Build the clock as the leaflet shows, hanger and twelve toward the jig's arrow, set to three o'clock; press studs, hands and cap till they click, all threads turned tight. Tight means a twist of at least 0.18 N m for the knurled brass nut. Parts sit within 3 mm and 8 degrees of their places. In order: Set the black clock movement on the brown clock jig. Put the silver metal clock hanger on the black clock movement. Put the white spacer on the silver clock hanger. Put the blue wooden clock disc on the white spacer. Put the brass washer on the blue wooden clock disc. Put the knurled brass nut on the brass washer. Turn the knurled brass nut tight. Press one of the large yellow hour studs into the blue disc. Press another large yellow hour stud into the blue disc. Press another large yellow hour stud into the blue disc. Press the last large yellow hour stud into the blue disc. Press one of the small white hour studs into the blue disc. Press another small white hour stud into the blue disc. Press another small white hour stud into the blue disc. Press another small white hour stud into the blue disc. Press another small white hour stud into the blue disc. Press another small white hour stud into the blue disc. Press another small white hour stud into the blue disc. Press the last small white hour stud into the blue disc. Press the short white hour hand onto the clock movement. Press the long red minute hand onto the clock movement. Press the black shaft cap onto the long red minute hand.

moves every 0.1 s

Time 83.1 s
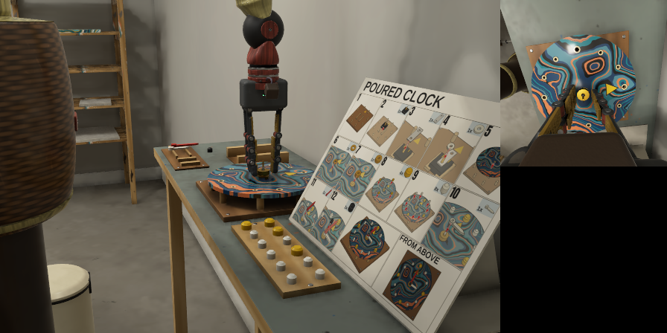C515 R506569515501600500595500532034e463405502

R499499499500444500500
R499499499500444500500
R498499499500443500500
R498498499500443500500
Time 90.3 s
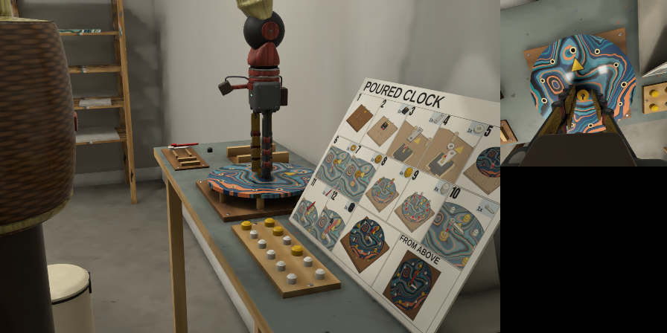C515 R506569514500600500515500401034e463405501

R499498500500444500500
R499499499500444500500
R499499499500443500500
R499498500500443500500
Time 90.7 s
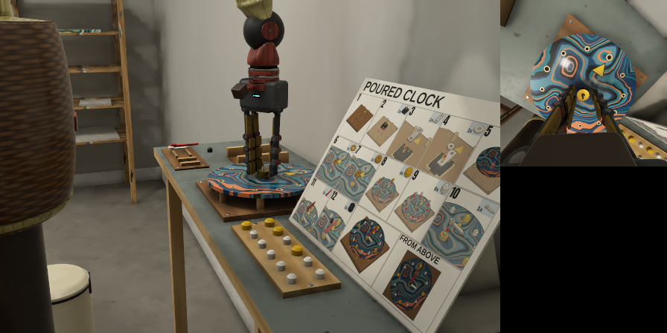C515 R506569515500600500588499452034e463405502

R499498500501443500500
R499498499501444500500
R499499499500444500500
R499499499500443500500
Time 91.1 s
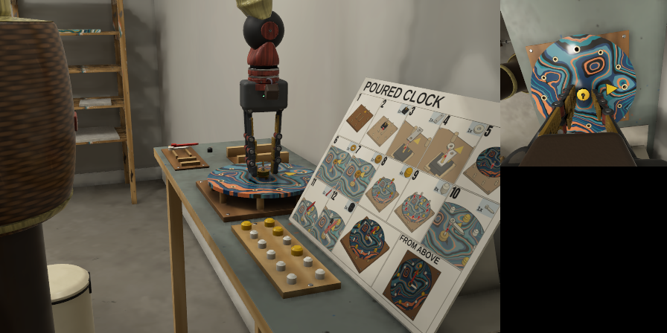C515 R506569515500600500595500532034e463405502

R499498500500443500500
R499498499500444500500
R498498499500444500500
R498499499500443500500
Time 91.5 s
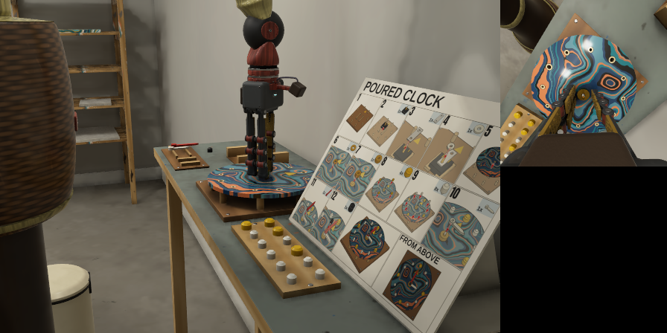C515 R506569515500600500542500591034e463405502

R499498499501447500500
R499498499501466500500
R499498498500487500500
R499499499
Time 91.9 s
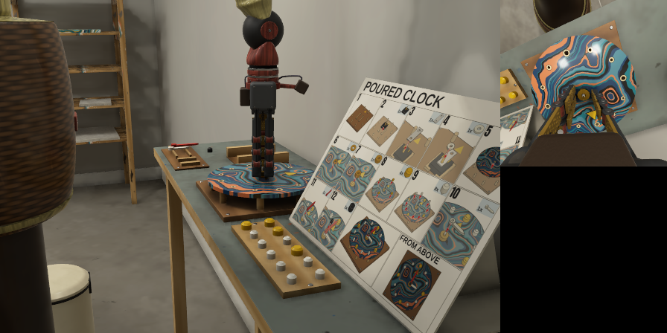C515 R506569515500600500502500600034e463405502

R499499499500501500487
hold
hold
hold
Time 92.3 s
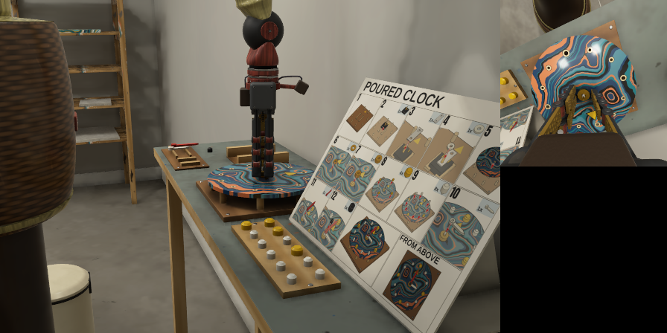C515 R506569515500600500503500600031e463405502

hold
hold
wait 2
R500498499500500500494
hold
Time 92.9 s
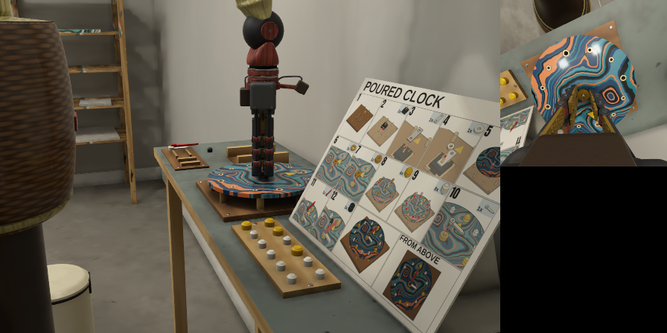C515 R506569515500600500503500600025e463405502

hold
hold
R499498499
hold
hold
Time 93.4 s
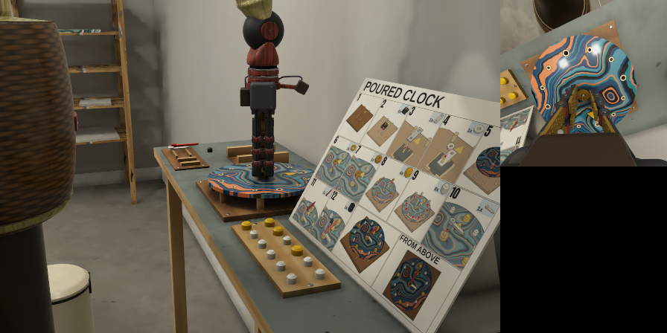C515 R506569515500600500503500600025e463405502

R499498499500522500500
R500498499500545500500
R500498499500556499500
R500498499500557499500
